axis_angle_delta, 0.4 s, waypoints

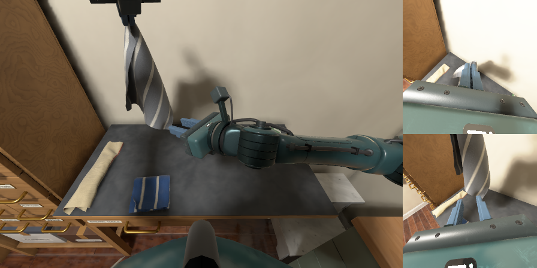R 435 56 1116, 63 72 -30, 76 -65 1, 30. L 528 154 1332, 71 34 -62, 43 -90 -1, 2. Base. Head 0 42. Camera 113 0 1380, 74 0 -67, 0 -100 0

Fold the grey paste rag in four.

right position: 0.3 6.3 -0.2; rotation: 0.55 -0.54 -0.63 14.7
left position: 0.0 0.0 0.0; rotation: -0.93 0.31 -0.17 0.2; gripper: 0.4
base: 0.0 -0.1 0.0
